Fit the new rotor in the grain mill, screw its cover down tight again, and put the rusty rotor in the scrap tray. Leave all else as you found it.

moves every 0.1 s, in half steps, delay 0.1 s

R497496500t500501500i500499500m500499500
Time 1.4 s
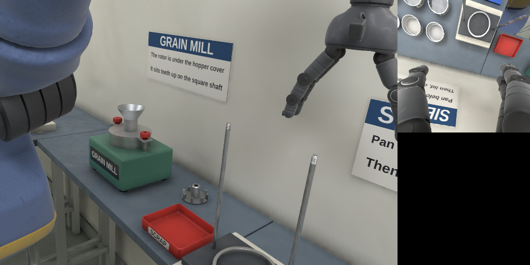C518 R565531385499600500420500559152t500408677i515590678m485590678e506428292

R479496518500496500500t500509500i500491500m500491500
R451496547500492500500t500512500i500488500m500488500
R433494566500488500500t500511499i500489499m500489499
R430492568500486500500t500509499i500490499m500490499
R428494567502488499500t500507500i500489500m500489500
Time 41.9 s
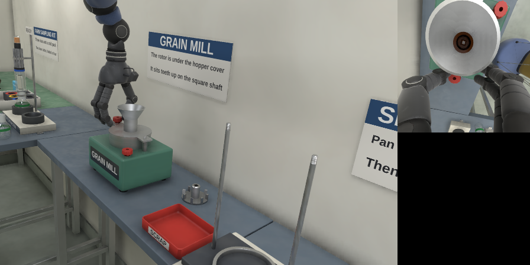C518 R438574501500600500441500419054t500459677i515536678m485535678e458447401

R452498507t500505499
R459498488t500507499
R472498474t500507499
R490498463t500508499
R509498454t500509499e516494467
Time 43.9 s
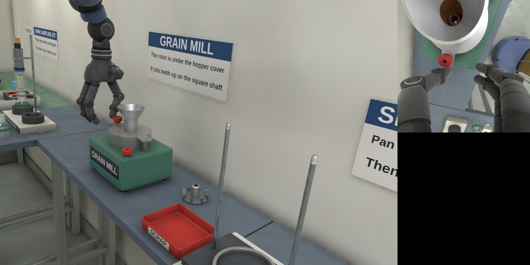C518 R428574499500600501443501418049t500464676i515536678m485535678e459446399

R551496468
R549498491t500495501
R536500512t500493501e498504506
R516498526t500494501
R500494534
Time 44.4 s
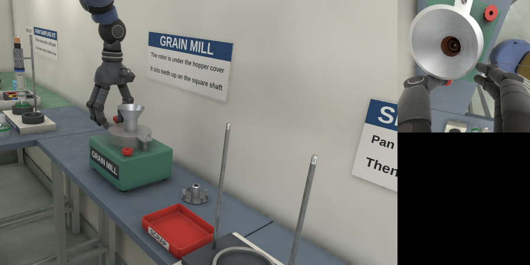C518 R440574496500600500442500419047t500466676i515536678m485535678e461447395

R484496535t500496501
R470498538
R474498536
R489496529t500503500
R497496515t500503500
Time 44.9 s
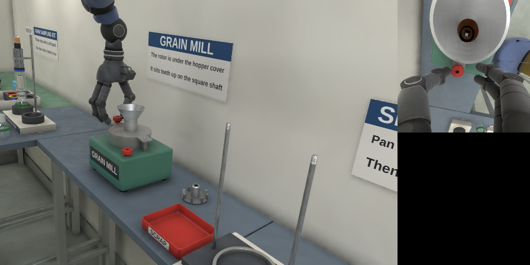C518 R436574506500600500441500419052t500461677i515536678m485535678e457448404

hold
R498498499
hold
R499498494
R509498467
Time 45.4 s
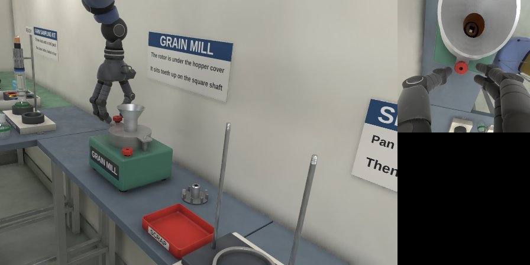C518 R437574506500600500441500419050t500463677i515536678m485535678e457448403

R518498444
R507496470e509496481
R483496513
R462496532t500505499
R450498525
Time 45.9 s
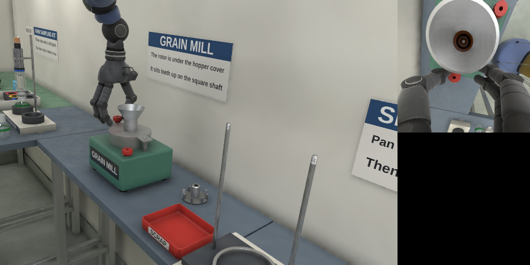C518 R438574502500600501441501419055t500458678i515536678m485535678e458447401

R450498503t500509498
R462498485t500509498
R481498469t500509498
R496498458t500509498
R520498455t500508499
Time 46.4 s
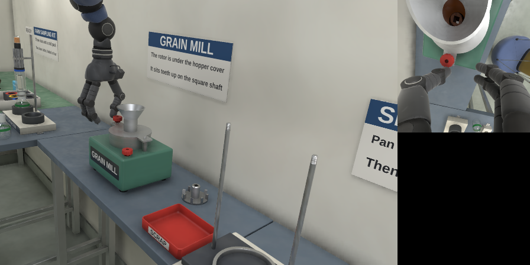C518 R428574500500600501443501418048t500465676i515536678m485535678e458447399

R540498462t500502500e519498467
R545498483t500497501
R541498505t500496501
R526498522t500494501
R509498531
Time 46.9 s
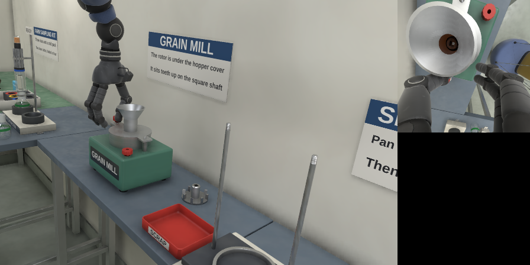C518 R439574496500600500441500419045t500468676i515536678m485535678e462447395

R490498537t500494501
R473496540
R455498531t500497501
R451500519t500502500
R465500514t500504500
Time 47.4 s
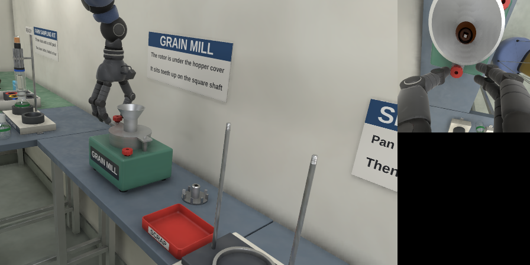C518 R434573504500600500441500419055t500458677i515536678m485535678e457448403

R488498513t500501500i500496500m500496500
R528500513t500508498i500493499m500494499e499504509
R557502510t500520495i500484497m500485497
R544500505t500505500i500499500m500499500
Rt500509498i500494499m500494499
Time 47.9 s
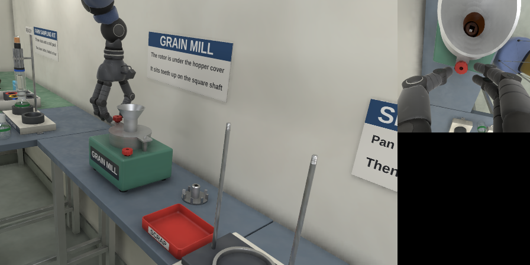C518 R440574507500600500441500419029t500474674i515525676m485525676e457449404

Rt500493503i500507502m500506502
Rt500501501i500498501m500499501
R497498500t500507502i500497501m500493501
Ri500496500
Rt500505500i500495500m500496500
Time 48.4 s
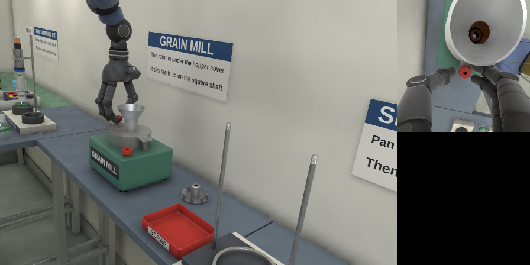C518 R440574507500600500441500419024t500477677i515525678m485523678e457449404

Ri500495500m500501500
R497498500
Rt500506498i500498499m500495499
Rt500513496i500494498m500489497
Rt500514495i500493497m500488496
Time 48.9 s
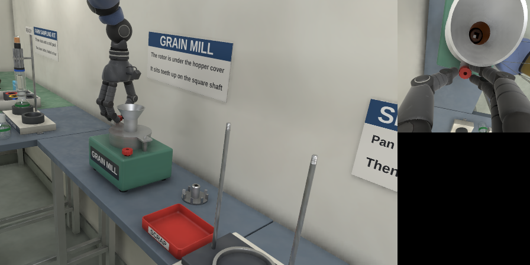C518 R440574507500600500441500419021t500479676i515521678m485523678e457449404

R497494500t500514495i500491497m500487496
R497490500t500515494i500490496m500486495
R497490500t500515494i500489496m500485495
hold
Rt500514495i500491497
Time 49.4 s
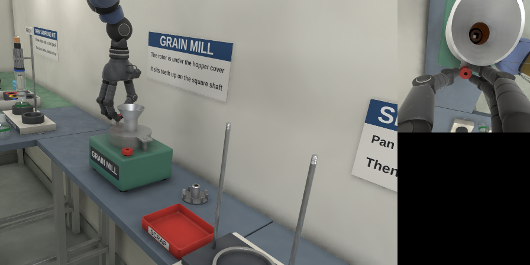C518 R440573507500600500441501419018t500481676i515520677m485523678e457448403

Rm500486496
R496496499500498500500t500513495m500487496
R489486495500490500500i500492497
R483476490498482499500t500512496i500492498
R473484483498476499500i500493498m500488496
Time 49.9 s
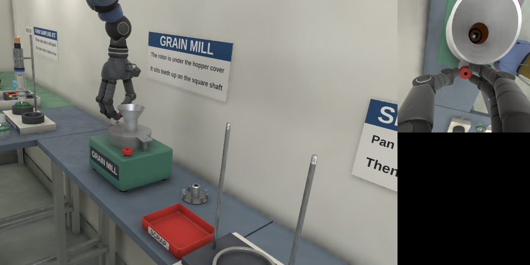C518 R439571506500600500448500415018t500481676i515520677m485522678e456446402

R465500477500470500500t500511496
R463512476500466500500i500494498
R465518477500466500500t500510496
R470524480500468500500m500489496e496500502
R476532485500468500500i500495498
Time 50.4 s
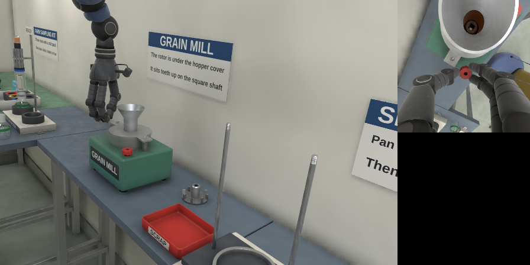C518 R430575500501600500476501403018t500481676i515520677m485522678e455443401

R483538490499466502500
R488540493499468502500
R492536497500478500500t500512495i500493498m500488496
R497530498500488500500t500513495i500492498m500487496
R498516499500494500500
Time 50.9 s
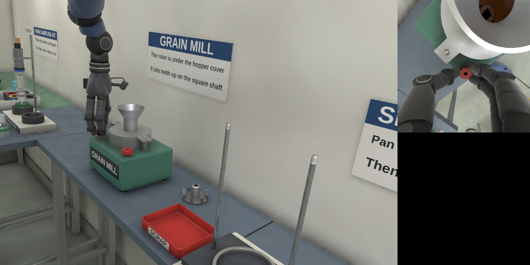C518 R428585498500600500500500400018t500481676i515520677m485522678e456447404

Rm500486495
hold
Rm500487496
Rt500509496i500495498m500490497
Rt500503499i500498499m500497499
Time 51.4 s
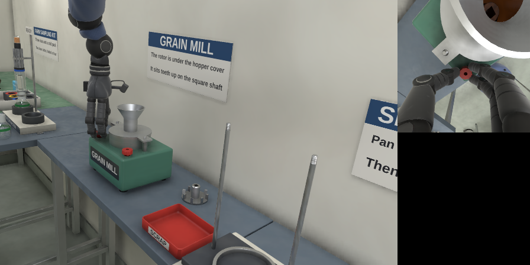C518 R428586498500600500501500400018t500481676i515519677m485522678e456447404

Rt500499500i500501500m500501500
Rt500498500i500502500m500502500
Rt500497500i500504500m500503500
Rt500496500i500505500m500504500
Rt500491500i500508501m500507500
Rt500493500i500505501m500504500
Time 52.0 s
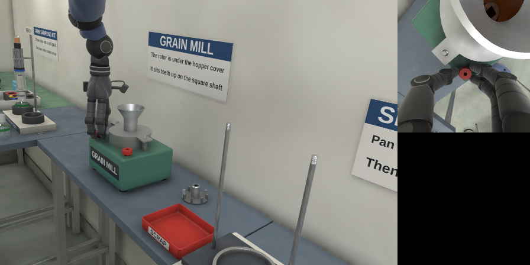C518 R428586498500600500501500400029t500474677i515525677m485527678e456447404

Rm500501500
Rt500499500
R497492500t500498500i500502500m500501500
R497472500500498497500
R496448499500492493500t500496500i500504500m500504500e474464496
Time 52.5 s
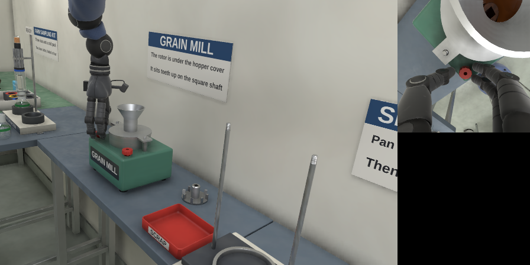C518 R428583498501600500501500400038t500469677i515529678m485530678e455446403

R493442500501484486500m500503500e457448498
R494446498503476480500t500496500i500504500m500504500
R498452493502472477500i500504500
R502456487502470477500t500496500i500504500m500504500
R506466475505472476500i500504500
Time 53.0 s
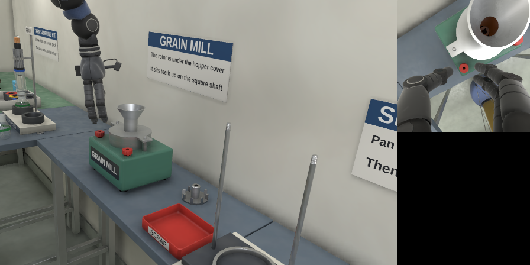C518 R428570496518598504523500403048t500464677i515534678m485534678e442430401

R512476464506472478500t500496500i500504500m500504500
R513488458508472479500t500497500m500503500
R515500456509472477500t500496500i500504500m500504500e493474465
R516506455509472477500e499480464
R516506457510472480500e508488461
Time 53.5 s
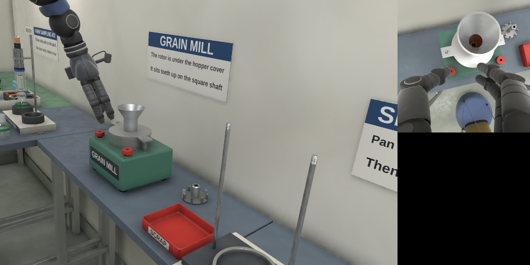C518 R434567485535591520549500413058t500459677i515540678m485539678e439422390

R523508462511472481500e522496459
R530510472513472482500e551520458
R535512493512476484500e574546467
R538512515509482487500e563548482
R538512533506490492500e540536497
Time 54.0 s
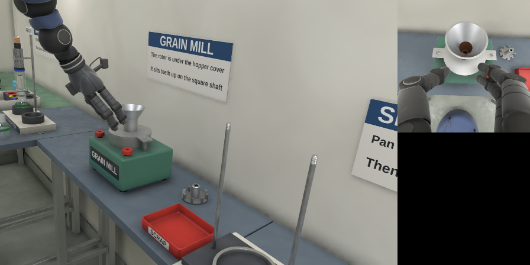C518 R443571482541583538568500427060t500458677i515540678m485540678e451427381

R536510539e527528507
R535508538e534536508
R534508535e552556501
R523506519e542546496
Re520520497
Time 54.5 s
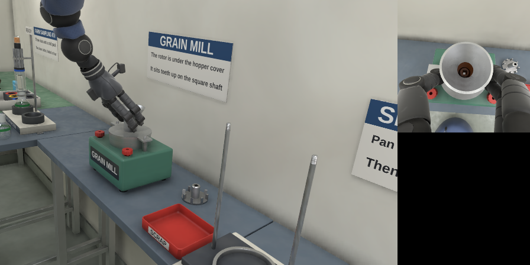C518 R453574491542582540569500428060t500458677i515540678m485540678e460438382

hold
hold
R496498502
hold
hold
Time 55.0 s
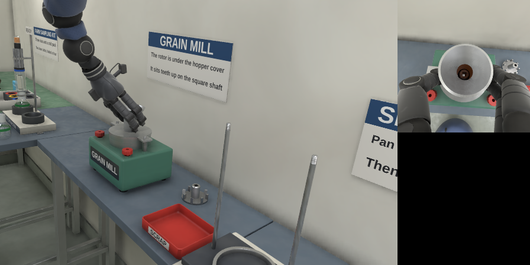C518 R452574491542582540569500428060t500458677i515540678m485540678e460438382

R499498502
hold
R497498500
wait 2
R496500499500502500500
R494500498499504502500t500504500i500496500m500496500
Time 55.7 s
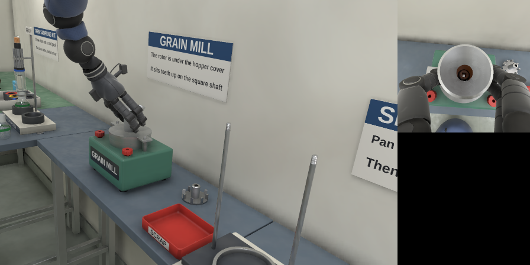C518 R453574491542582540569500427060t500458677i515540678m485540678e460438383

Rt500512500i500488500m500488500
Rt500512500i500488500m500488500
Rt500512500i500488500m500488500
Rt500508498i500494499m500494499
Rt500518494i500486496m500486496
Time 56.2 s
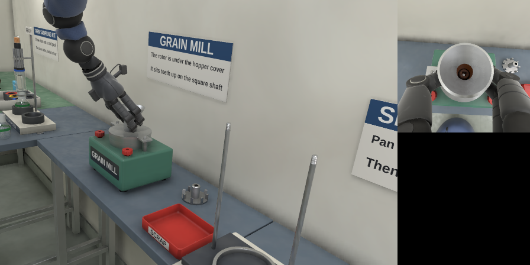C518 R452574491542582539568500427033t500472676i515527677m485528678e460438383

Rt500529487i500478491m500477491
Rt500531486i500476491m500475491
Rt500532486i500475491m500474491
R496484499
R496474499
R497468500m500473490
R497468500
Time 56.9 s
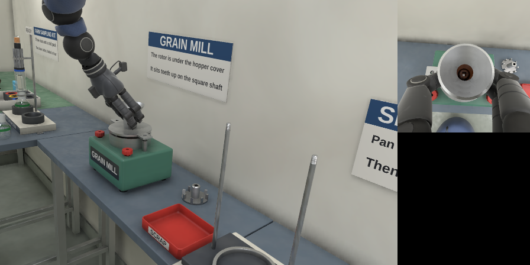C518 R452570491542582539568500427032t500473676i515527677m485528678e459436381

R497478500
hold
R497496500
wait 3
R496494499
hold
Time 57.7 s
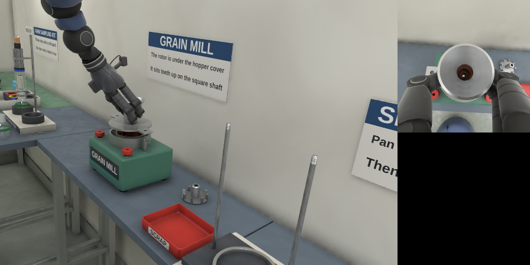C518 R452568491542582539568500427032t500473676i515527677m485528678e459435380

hold
R496496499
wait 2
R498498499t500516494i500487496m500486496
Rt500499500i500499500m500499500
Rt500499500i500501500m500501500
Rt500498500i500503500m500503500
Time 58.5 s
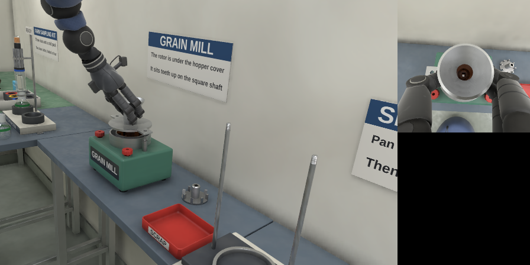C518 R452568490542582539568500427036t500470676i515528678m485529678e459435380

Rt500498500i500504500m500504500
Rt500493500i500508500m500508500
Rt500488500i500511500m500510500
Rt500488500i500511500
Rt500494500i500505500
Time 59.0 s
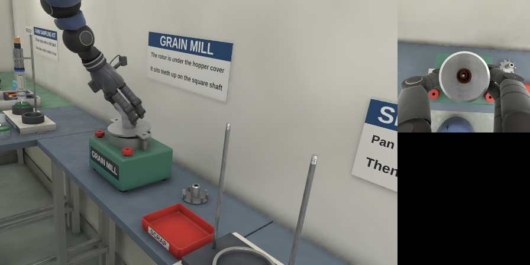C518 R452568490542582539568500427061t500457676i515541678m485540678e459435380

Rt500499500
R497496500i500499500
R497492500t500501500
R497490500
hold
hold
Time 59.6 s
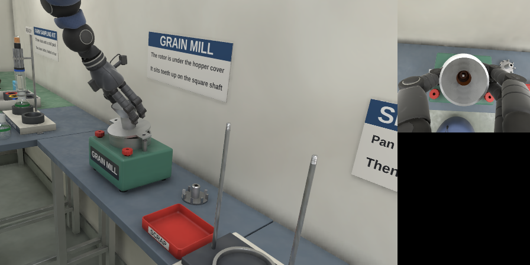C518 R452567490542582539568500427061t500457676i515541678m485541678e459434379

hold
R471490479e492486494
R451484459e482476487
R462486470
R485494489
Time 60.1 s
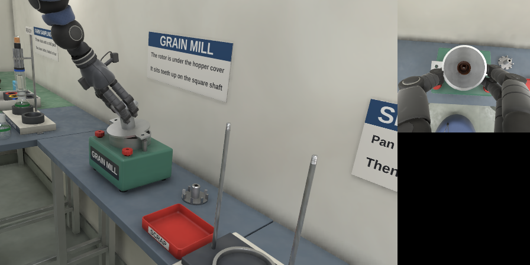C518 R446565485542582539568500427062t500457676i515542678m485541678e456431378

hold
Rt500501501i500498500
R494496498t500503500i500497500m500497500
R471490479t500507499i500494499m500494499
R453484463t500510498i500491499m500492499
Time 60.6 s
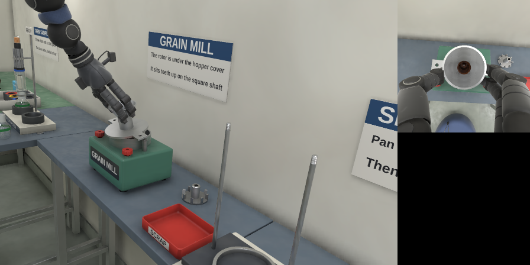C518 R444565483542582539568500427060t500458677i515542679m485538678e455430377

R464484471t500506499i500493499m500496499
R485492489m500498500
Rt500501500i500494499m500501500
R499496502t500501500m500502500
Ri500493499
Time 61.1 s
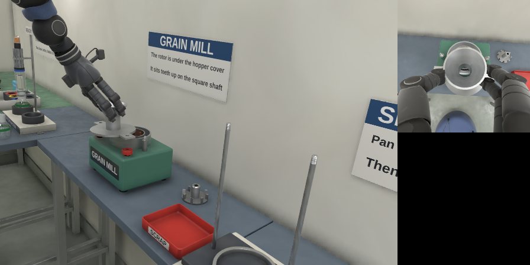C518 R440563479542582539568500427057t500460676i515543679m485535677e454428376

Rt500506499i500490498m500497500
Rt500513498i500485497m500492499
Rt500518496i500481496m500488498
R497494500t500515497i500482496m500492498
R497482500t500511498i500484497m500497499
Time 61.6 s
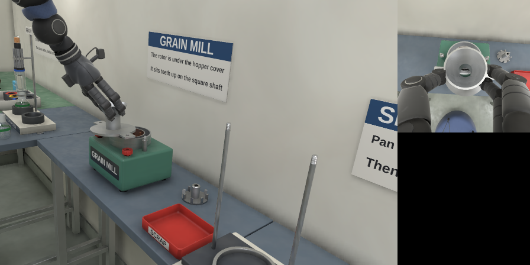C518 R439563479542582539568500427050t500463676i515543678m485529677e454427376

R497470500t500507499i500487498m500501500e492486484
R496474499t500504500i500489499m500502501e494488488
Rt500502500i500490499m500504501e501500496
Rt500502500i500491499m500504501
Rt500501500i500492499
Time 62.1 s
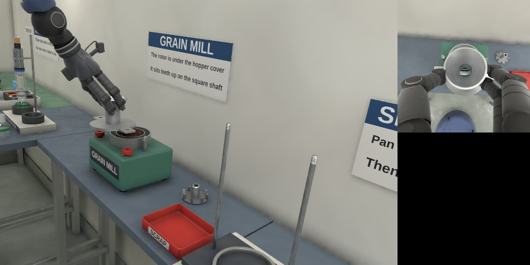C518 R439559479542582539568500427054t500461676i515543679m485532677e452425373

R494494505t500501500i500493499m500503500
R478488533
R461482563503500500500t500504499i500490498m500499500
R453488582t500507499i500488498m500497500e464500573
R451498588t500510498i500486497m500494499e461506581
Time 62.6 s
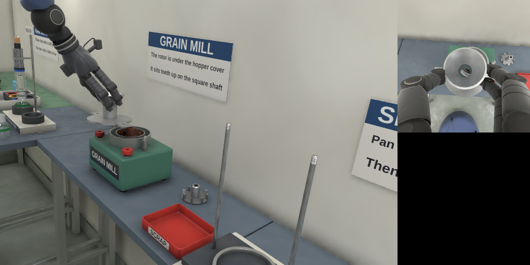C518 R432557493542582539568501426054t500461676i515543679m485533677e446425384

R449504587502500501500e465514581
R452506583t500506499i500489498m500498500e468518578
R453504585t500504499i500490498m500501500e465518576
R450506585503500500500t500503500i500491499m500503501e463522575
R450512585504500501500t500502500i500492499m500504501e463526575
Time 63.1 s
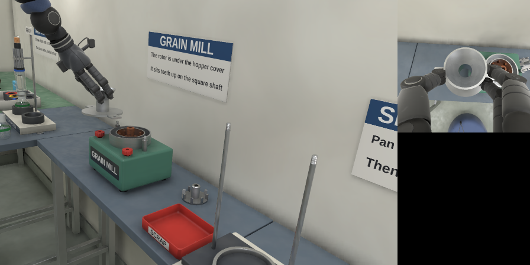C518 R420560515541582539567502426053t500461676i515543679m485531677e435429407

R453522582t500501500e466532574
R457538573503498500500i500493499m500502500e470542575
R462556562503498500500t500503500i500492499e476550574
R473572547t500506499i500489498m500498499e488556568
R482586529t500509499i500487498m500496499e498562560
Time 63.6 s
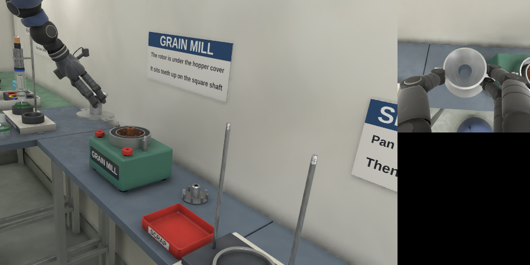C518 R410573534541582540568503426056t500460677i515542679m485534678e426440427

R491594513504500501500e505564551
R496596502t500507499i500489498e511564543
R500586497503498500500t500505499i500490498m500501500e513562537
R500576497t500503499i500491498m500502500e528570530
R500552497t500502500i500492499m500503501e536566519
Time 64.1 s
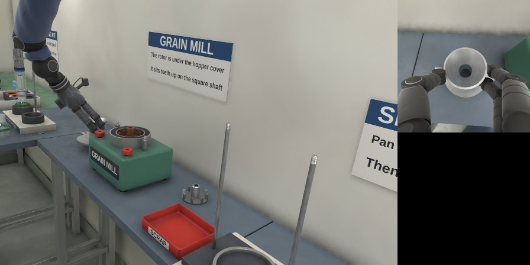C518 R409598536540581542568504427054t500461676i515543679m485532677e429457439

R498530496t500501500e530550510
R497510498t500503500i500491499
Rt500505499i500490498m500499499
hold
Ri500491498
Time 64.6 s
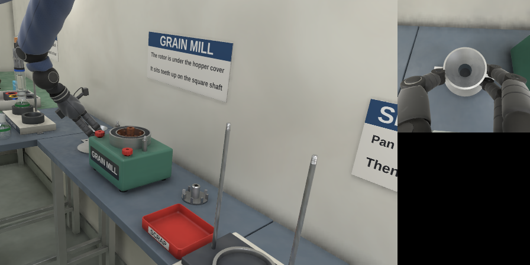C518 R409603536540581543568505427054t500461676i515543679m485532677e432463440

hold
Ri500490498
R500496497t500505499i500489498
Rm500499500
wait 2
R500498500t500502500i500495499
Rt500499500i500499500m500501500
